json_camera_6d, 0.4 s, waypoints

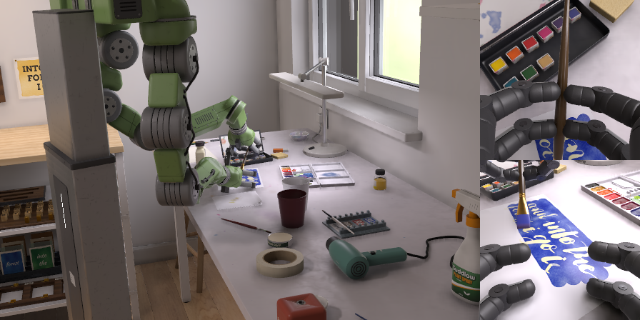R 8 64 2071, 42 10 90, 90 8 -43, 46, tips 18 -31 131, 18 31 131, -18 31 130, -18 -31 130. L 26 -19 2242, 20 59 78, 95 6 -29, 2, tips 16 10 131, 18 -8 131, -18 -9 130, -18 10 130. Base. Camera 649, -5 -96 -27
{"right": {"position": [0.008, 0.064, 2.071], "rotation": [0.112, -0.992, 0.059, 0.899, 0.076, -0.432], "gripper": 0.046, "thumb": [0.018, -0.031, 0.131], "index": [0.018, 0.031, 0.131], "middle": [-0.018, 0.031, 0.130], "ring": [-0.018, -0.031, 0.130]}, "left": {"position": [0.026, -0.019, 2.242], "rotation": [0.222, -0.805, 0.551, 0.954, 0.063, -0.293], "gripper": 0.002, "thumb": [0.016, 0.010, 0.131], "index": [0.018, -0.008, 0.131], "middle": [-0.018, -0.009, 0.130], "ring": [-0.018, 0.010, 0.130]}, "base": [0.000, 0.000, 0.000]}

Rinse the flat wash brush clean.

{"right": {"position": [0.010, 0.078, 2.071], "rotation": [0.118, -0.991, 0.068, 0.896, 0.077, -0.436], "gripper": 0.046, "thumb": [0.018, -0.031, 0.130], "index": [0.018, 0.031, 0.131], "middle": [-0.018, 0.039, 0.133], "ring": [-0.018, -0.047, 0.135]}, "left": {"position": [0.026, -0.034, 2.247], "rotation": [0.222, -0.807, 0.547, 0.954, 0.064, -0.293], "gripper": 0.000, "thumb": [0.018, -0.010, 0.114], "index": [0.019, 0.020, 0.109], "middle": [-0.017, 0.020, 0.105], "ring": [-0.017, -0.020, 0.106]}, "base": [0.000, 0.000, 0.000]}
